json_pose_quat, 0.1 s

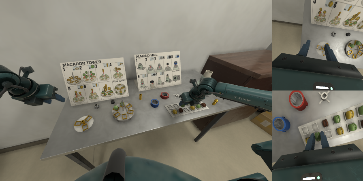R 454 -375 69, 36 1 -93, -2 -100 -2, 20. L 478 315 193, 47 0 -88, 0 -100 0, 49. Base. Camera 113 -14 504, 76 -13 -63, -17 -99 0
{"right": {"position": [0.454, -0.375, 0.069], "rotation": [0.006, -0.983, 0.012, -0.183], "gripper": 0.020}, "left": {"position": [0.478, 0.315, 0.193], "rotation": [0.001, 0.971, 0.000, 0.241], "gripper": 0.049}, "base": [0.000, 0.000, 0.000]}

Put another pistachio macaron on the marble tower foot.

{"right": {"position": [0.468, -0.321, 0.077], "rotation": [0.006, -0.984, 0.087, -0.154], "gripper": 0.019}}
